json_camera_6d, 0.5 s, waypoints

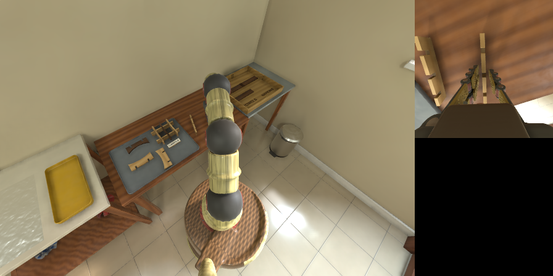R 19 -158 1220, 0 55 83, 95 -26 17, 25. Base. Camera 963, 0 -57 -82
{"arm": {"position": [0.019, -0.158, 1.220], "rotation": [-0.312, -0.791, 0.526, 0.950, -0.263, 0.169], "gripper": 0.025}, "base": [0.000, 0.000, 0.000]}

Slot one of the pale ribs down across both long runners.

{"arm": {"position": [0.015, -0.181, 1.179], "rotation": [-0.311, -0.791, 0.528, 0.950, -0.256, 0.177], "gripper": 0.055}, "base": [0.000, 0.000, 0.000]}
